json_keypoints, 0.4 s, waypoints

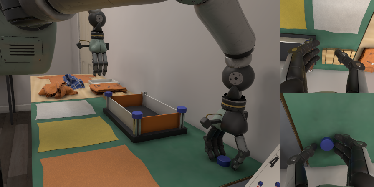R 540 -401 19, 1 3 -100, 0 100 3, 45, tips 0 -36 145, 23 27 147, 0 27 147, -23 26 147. L 345 213 186, 0 0 -100, 0 100 0, 39, tips 0 29 145, 23 -27 147, 0 -28 147, -23 -27 146. Base. Camera 66 -795 330, 44 87 -23, 90 -44 4
{"right": {"points": [538.1, -405.5, 138.8, 539.7, -433.8, 17.7, 539.5, -368.9, 20.0], "thumb": [0.0, -36.0, 145.2], "index": [23.0, 26.9, 146.6], "middle": [0.0, 26.6, 146.5], "ring": [-23.0, 26.2, 146.7]}, "left": {"points": [344.7, 212.8, 305.5, 344.5, 243.0, 185.7, 344.8, 183.7, 185.4], "thumb": [0.0, 29.1, 145.0], "index": [23.0, -27.5, 146.8], "middle": [0.0, -28.0, 146.9], "ring": [-23.0, -27.3, 146.3]}, "base": [0.0, 0.0, 0.000]}

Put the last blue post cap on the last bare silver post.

{"right": {"points": [537.9, -405.1, 136.9, 539.4, -421.6, 16.1, 539.2, -378.4, 17.9], "thumb": [0.0, -29.8, 145.2], "index": [23.0, 19.0, 146.6], "middle": [0.0, 18.8, 146.6], "ring": [-23.0, 18.3, 146.8]}, "left": {"points": [344.9, 212.8, 305.5, 344.7, 243.4, 185.7, 345.0, 183.5, 185.3], "thumb": [0.0, 29.5, 145.1], "index": [23.0, -27.6, 146.8], "middle": [0.0, -28.1, 146.8], "ring": [-23.0, -27.4, 146.3]}, "base": [0.0, 0.2, 0.001]}
